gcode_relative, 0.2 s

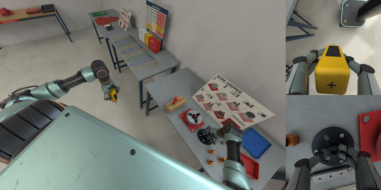R 466 -363 24, 5 5 -100, 71 70 7, 24, tips 0 -21 145, 12 21 146, -12 20 146. L 353 373 280, 0 0 -100, -100 0 0, 36, tips 0 26 145, 12 -27 146, -12 -27 146. Base. Camera 118 32 830, 50 24 -83, 43 -90 0

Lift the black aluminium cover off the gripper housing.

T1 G91 G1 X0.5 Y-0.2 Z-2.0 A0.0 B0.0 C0.0 S10.5
T1 M100 (thumb) 0.0 -20.0 9.1
T1 M100 (index) 0.0 16.9 6.9
T1 M100 (middle) 0.0 15.9 6.0
T2 G91 G1 X0.0 Y0.0 Z0.0 A0.0 B0.0 C0.0 S20.6
